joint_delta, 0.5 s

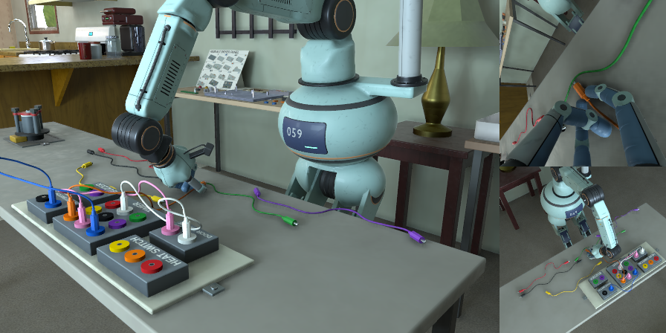R joints 2 67 77 -16 77 -10, 356 -85 726, -73 -23 -64, 61 20 -77, 22, tips 0 29 102, 13 5 146, -13 5 146. Torso joints 271. Base. Camera 977 729 1068, -67 -68 -28, -71 70 -1

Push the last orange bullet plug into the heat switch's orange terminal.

R500501500500498500488t500500499i481494490m519494490 B500500500
